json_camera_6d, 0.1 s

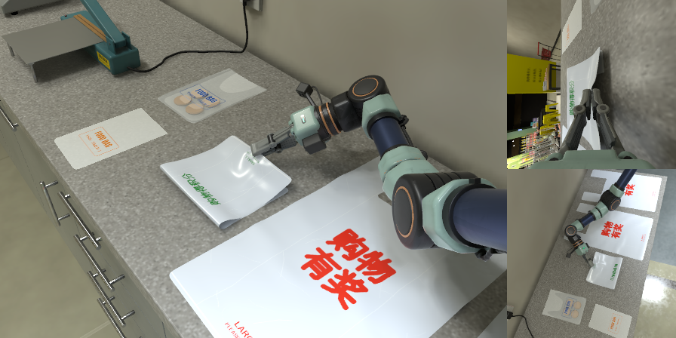R 12 -38 924, -87 37 32, 45 38 81, 1. Camera 608, 0 -76 -65
{"arm": {"position": [0.012, -0.038, 0.924], "rotation": [-0.175, -0.848, 0.500, 0.452, 0.382, 0.806], "gripper": 0.001}}

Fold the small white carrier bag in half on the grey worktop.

{"arm": {"position": [0.013, -0.035, 0.926], "rotation": [-0.176, -0.848, 0.500, 0.457, 0.379, 0.805], "gripper": 0.000}}
